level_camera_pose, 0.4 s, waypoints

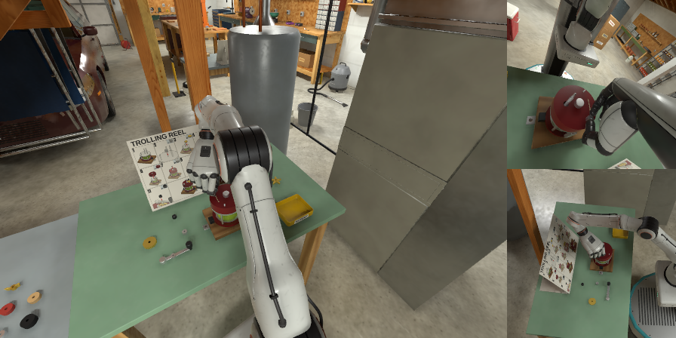R -146 586 589, -1 100 -1, -8 -1 -100, 1, tips 25 50 155, 26 82 156, 9 62 101, -14 57 89, -30 56 80. Base. Camera 722, 0 63 77, 100 0 0
R463646397499600499492499400001t500500500i500500500m500500500r500500500l500500500 B500500500

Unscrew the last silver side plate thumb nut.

R464647397499600501567502426000t500506498i500495498m500501494r500501496l500502496
